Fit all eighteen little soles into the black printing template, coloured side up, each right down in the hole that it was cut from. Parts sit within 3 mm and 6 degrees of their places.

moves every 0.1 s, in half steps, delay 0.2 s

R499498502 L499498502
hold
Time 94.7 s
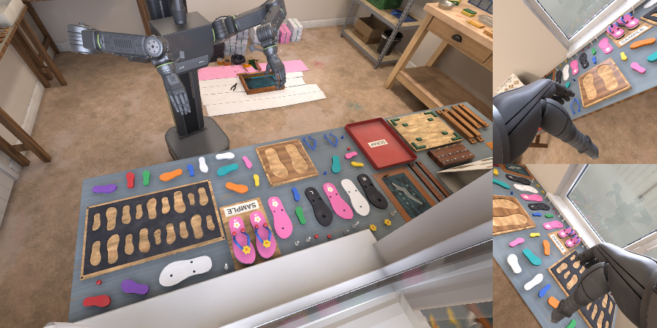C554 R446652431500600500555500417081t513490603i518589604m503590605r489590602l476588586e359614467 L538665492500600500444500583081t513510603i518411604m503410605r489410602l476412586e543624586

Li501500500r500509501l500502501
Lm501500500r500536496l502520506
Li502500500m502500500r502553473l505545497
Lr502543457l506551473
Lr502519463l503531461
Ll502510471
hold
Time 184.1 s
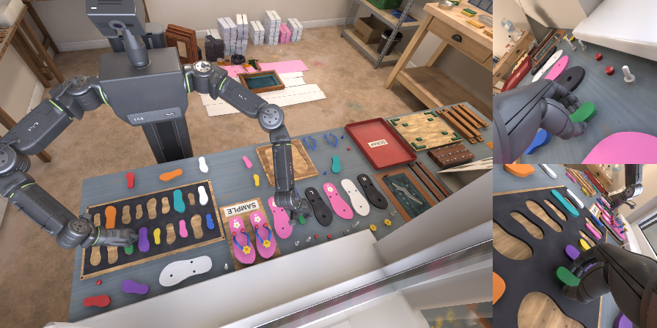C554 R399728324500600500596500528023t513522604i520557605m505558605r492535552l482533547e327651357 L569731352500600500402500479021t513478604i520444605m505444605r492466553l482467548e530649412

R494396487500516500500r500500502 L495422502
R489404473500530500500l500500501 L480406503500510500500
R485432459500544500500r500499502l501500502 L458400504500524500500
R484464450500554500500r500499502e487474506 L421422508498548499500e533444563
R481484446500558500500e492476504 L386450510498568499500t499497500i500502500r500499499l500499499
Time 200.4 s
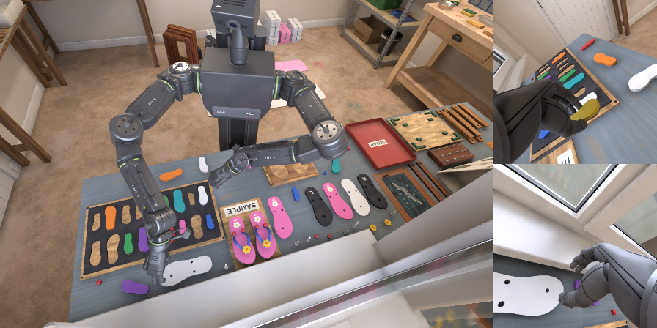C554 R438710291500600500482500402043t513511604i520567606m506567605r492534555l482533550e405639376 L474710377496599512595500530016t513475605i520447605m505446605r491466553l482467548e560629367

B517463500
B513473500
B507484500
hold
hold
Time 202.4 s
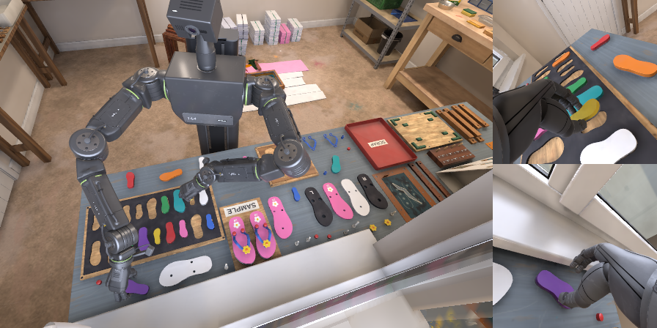C554 R417723284500600500482500402043t513511604i520567606m506567605r492534555l482533550e389648369 L453723369496599512595500533016t513475605i520447605m505446605r491466553l482467548e541644359

R501524504t500505500i500495500m500495500 L503512497
Rt500505500i500494500m500495500 L502506494494500498500
Rt500504500i500494500m500495500 L502504494489500496500
Rt500504500i500494500m500495500 L500502500483500494500
Rt500499500i500494500m499500500 L501502504481500493500t500498499m500501500l500500499
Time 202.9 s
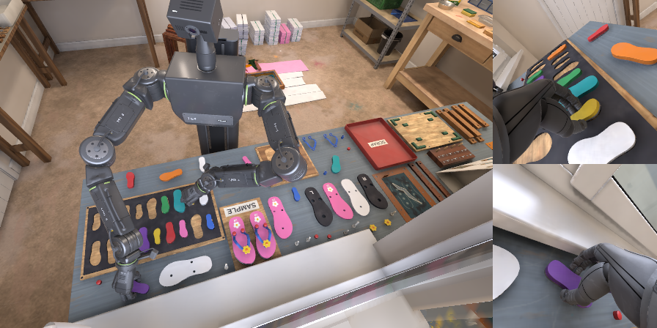C554 R417731284500600500482500402032t513516604i520562606m506561605r492534555l482533550e391652368 L453728369496599512594500533016t513475605i520447605m505446605r491466553l482467548e541647360

Rt500502500i500498500m500499500 L500502506482500496500t500499500i500501500l500500499
R501496503t500505499i499499499m500498499r500500499l501500499 L500502506488500498500t500501500i500499500m500499500l500500501
R501486503t500507499i499498499m500497499r500500498 Lt500501500i500498500m500498500l500500501
R501470503l500501498 L501498504496500499500t500502500i500497500m500497500
R501444503r500500498 L501482504t500503500i500497500m500497500e495482496
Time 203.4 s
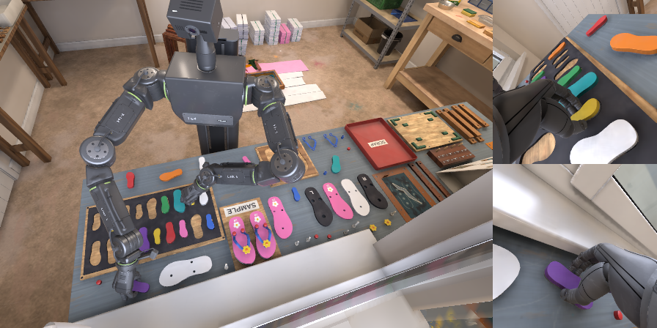C554 R417731284500600500482500402028t513518605i520557606m505559605r492534555l482533549e391651368 L453728368500600500594500533017t513475605i520446605m505445605r491466552l482467548e540651360

R499422504500502500500 L502458501t500504500e500458494
R486404510500510500500 L512422483500500500500t500505500i500496500m500497500r500500501e513418494
R471400517502522501500 L526398463500502500500r500500502l501500501
R438420531504542501500 L549406428500504500500
R412450543506560502500e459462519 L569432402502508501500r500500502l500500501
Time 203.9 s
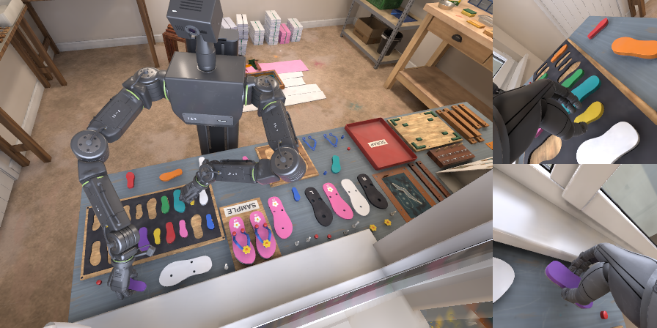C554 R415718285500600500479500402026t513518604i520557605m505558605r492534552l482534547e385642370 L454721367500600499594500533026t513480604i520441605m505441605r491466553l482467548e542640359

R393476551506572502500 L583464394502510501500l500500501e536392524
R386490553505578504500 L590482403502510501500l500500501e527412525
R383498554506580506500 L593492429500508500500e527434525
R384500556506580506500 L596494458498508499500e539456527
R382498556506580508500 L596496488498508499500e569490533
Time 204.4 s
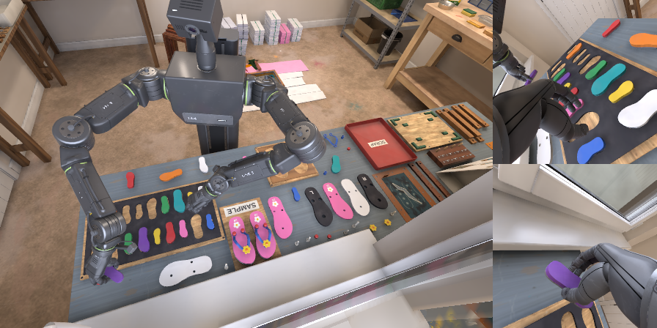C554 R397710294500600503439502420026t513519604i520557605m505558605r492534552l482534547e377637374 L469710349500600501596500527029t513481604i520440605m505440605r491466555l482467550e550620364

R387500555506578508500e488498509 L593498512500508500500e595524543
R407500545504566508500e497494501 L579500524500508500500e596540545
R432500535502550505500e504494499 L559502525e578544538
R460498522503530503500 L534502518
R479498512 L516500510501502498500
